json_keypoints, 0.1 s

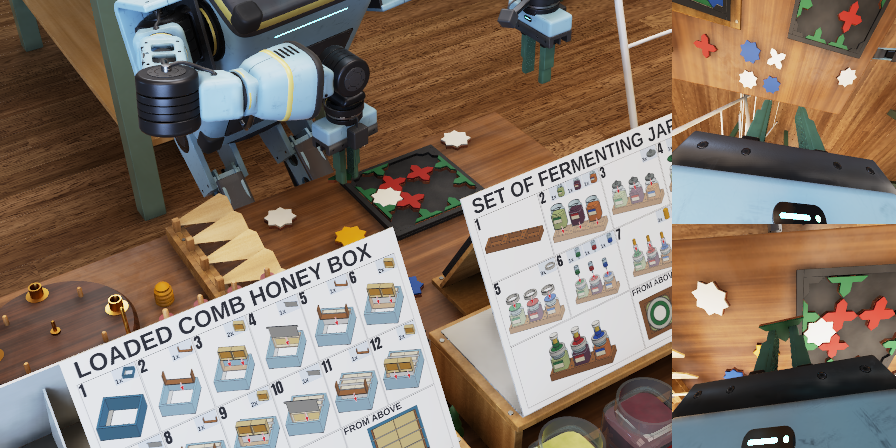R 400 -105 80, -1 -1 -100, -4 100 -1, 16. L 563 193 240, 0 1 -100, -99 13 0, 34. Base. Camera 1609 -983 1132, -65 45 -62, 61 79 -6
{"right": {"points": [400.8, -104.0, 200.2, 400.5, -123.5, 80.4, 399.2, -87.2, 80.0]}, "left": {"points": [562.5, 191.3, 360.3, 536.4, 196.6, 240.2, 589.8, 189.3, 240.4]}, "base": [0.0, 0.0, 0.000]}

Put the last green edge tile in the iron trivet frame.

{"right": {"points": [391.8, -48.8, 192.3, 391.4, -66.3, 72.5, 392.2, -33.0, 72.2]}, "left": {"points": [562.7, 191.6, 360.3, 536.6, 196.8, 240.2, 590.0, 189.6, 240.4]}}
